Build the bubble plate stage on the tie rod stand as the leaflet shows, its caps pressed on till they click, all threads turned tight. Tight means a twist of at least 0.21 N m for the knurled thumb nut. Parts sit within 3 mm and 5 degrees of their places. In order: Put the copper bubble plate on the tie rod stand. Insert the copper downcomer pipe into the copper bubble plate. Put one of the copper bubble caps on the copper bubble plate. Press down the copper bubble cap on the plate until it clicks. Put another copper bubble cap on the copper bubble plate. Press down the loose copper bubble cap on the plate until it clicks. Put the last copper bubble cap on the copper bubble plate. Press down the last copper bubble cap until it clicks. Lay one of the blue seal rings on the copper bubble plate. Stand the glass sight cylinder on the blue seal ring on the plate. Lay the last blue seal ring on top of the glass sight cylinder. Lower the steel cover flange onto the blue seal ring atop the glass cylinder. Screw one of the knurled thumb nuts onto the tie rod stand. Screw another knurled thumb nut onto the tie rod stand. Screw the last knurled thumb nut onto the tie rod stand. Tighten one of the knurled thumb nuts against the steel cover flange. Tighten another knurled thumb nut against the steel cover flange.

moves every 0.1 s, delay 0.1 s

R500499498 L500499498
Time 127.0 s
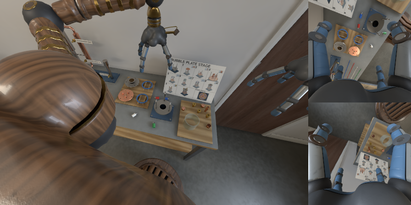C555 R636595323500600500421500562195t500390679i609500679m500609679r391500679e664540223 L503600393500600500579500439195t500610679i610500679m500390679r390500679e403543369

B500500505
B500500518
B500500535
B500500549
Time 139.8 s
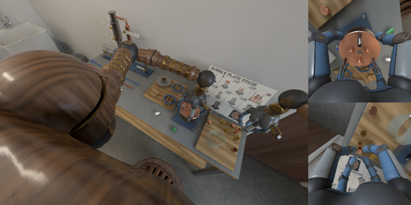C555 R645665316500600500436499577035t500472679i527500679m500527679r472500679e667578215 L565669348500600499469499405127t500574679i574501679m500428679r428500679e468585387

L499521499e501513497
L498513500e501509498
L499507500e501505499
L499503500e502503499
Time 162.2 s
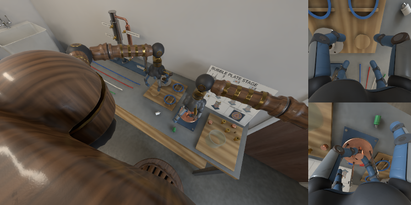C555 R562668342500600500449500586021t500480678i616500676m500520678r384500677e641584274 L509667410500600500520500402117t500568679i568500679m500432679r432500679e412582375

hold
hold
R500499499
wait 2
R500502499i499500501m500488494r500500499
R499505499
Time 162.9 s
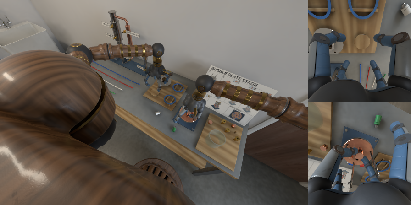C555 R562668342500600500449500586021t500480678i616500676m500520678r384500677e641584274 L509667410500600500520500402117t500568679i568500679m500432679r432500679e412582375

R499508498
R500509498
R500509499e498503501
R500508499
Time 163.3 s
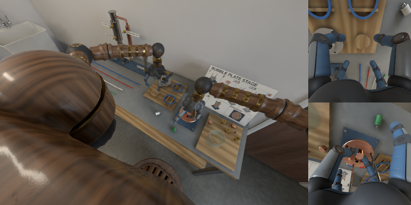C555 R562671342500600500449500586021t500480678i615500677m500520678r384500677e640586274 L509667410500600500520500402117t500568679i568500679m500432679r432500679e412582375

R500505498
hold
hold
Rt500505498m500494497
Rt500501500m500499500
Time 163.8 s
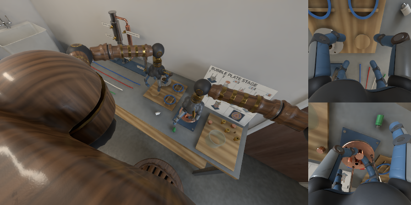C555 R562674342500600500449500586021t500480678i615500677m500520678r384500677e640587275 L509667410500600500520500402117t500568679i568500679m500432679r432500679e412582375

Rt500499500m500501500
Rt500498500m500502500
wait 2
R501495499
R501489499
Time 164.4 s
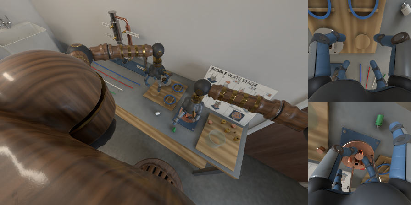C555 R562674342500600500449500586025t500477678i615500677m500523678r384500677e640587274 L509667410500600500520500402117t500568679i568500679m500432679r432500679e412582375

R500486499
R500486498
R500490498t500499500i510500495m500501500r490500495
Ri517500491r484500491
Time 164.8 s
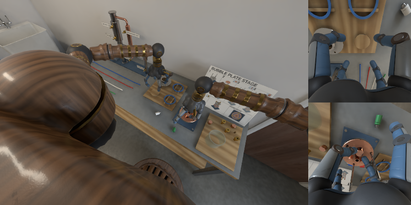C555 R562669342500600500449500586026t500477678i615500677m500523678r384500676e641584274 L509667410500600500520500402117t500568679i568500679m500432679r432500679e412582375

R500499499t500498500i517500490m500502500r483500490
Ri516500489r485500490
Ri514500489r489500492
Rt500504500i513500490m500496500r488500491
